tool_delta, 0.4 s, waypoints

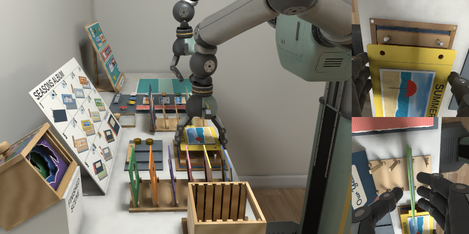R 43 300 1222, 7 100 0, 100 -7 4, 20, tips 0 -20 144, 23 18 146, 0 18 146, -23 18 146. L 77 419 914, 0 100 0, -100 0 -5, 115, tips 0 67 146, 23 -66 147, 0 -66 147, -23 -66 147. Base. Camera 471, 0 35 94, 100 -1 0

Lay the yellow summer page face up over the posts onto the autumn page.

R500500500500500500499t500499500i500501500m500500500r500500500 L509501503499499500485t500488502i500506501m500506501r500506501 B500500500
